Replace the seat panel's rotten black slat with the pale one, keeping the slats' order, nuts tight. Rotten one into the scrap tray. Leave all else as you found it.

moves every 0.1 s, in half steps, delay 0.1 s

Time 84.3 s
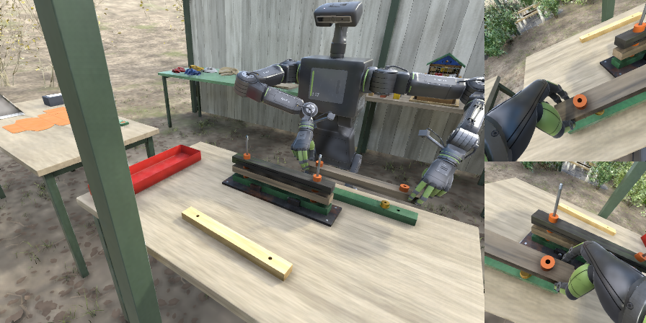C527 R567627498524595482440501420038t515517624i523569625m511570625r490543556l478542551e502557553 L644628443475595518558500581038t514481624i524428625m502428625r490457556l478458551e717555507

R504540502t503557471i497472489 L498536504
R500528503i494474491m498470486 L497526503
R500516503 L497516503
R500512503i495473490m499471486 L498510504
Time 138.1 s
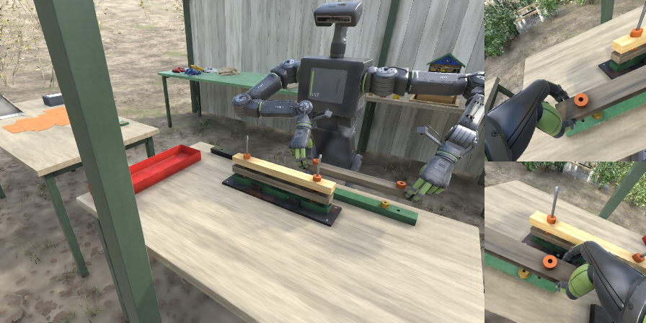C527 R564623499526595482441500419038t514520624i522572625m504573625r490543556l478542551e500584565 L640623444475595519558499581038t515481624i524428625m506428625r490458556l478458551e716550505

R437440529 L438440530
R435432536e451448551 L436430537
R435428539 L435426539
R435426539 L435426539
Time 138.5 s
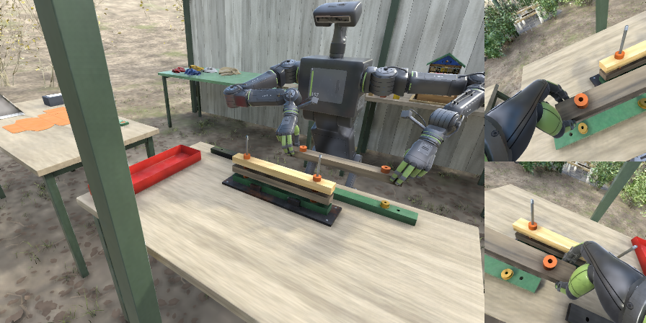C527 R550610505526595481441500419038t514520624i522572625m505573625r490543556l478542551e490576575 L626610450475595518558500581038t515481624i524428625m506428625r490458556l478458551e715549503

R435428539 L435428539
R434428537 L435428539
R429434538 L429434538
R423444541e480458590 L423444541
